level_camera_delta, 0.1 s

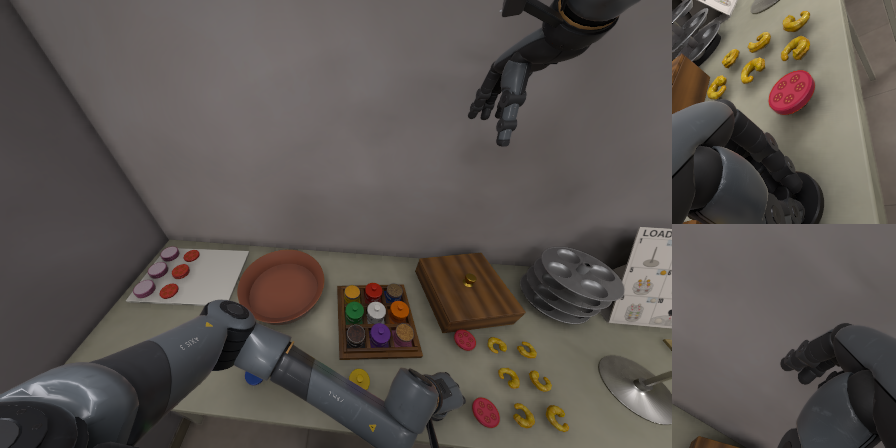R 259 146 412, 0 100 0, 14 0 99, 96, tips 17 -13 122, 29 106 123, 6 107 125, -18 107 121. L 235 700 131, 0 100 -1, -93 0 -36, 6, tips 16 -36 123, 24 -56 124, 6 -60 124, -13 -40 61. Base. Camera 725, 0 67 74, 100 0 0

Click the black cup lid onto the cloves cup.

R500500500 L498482502500500500494t503477491i499510495m500511495r500499497 B500500500
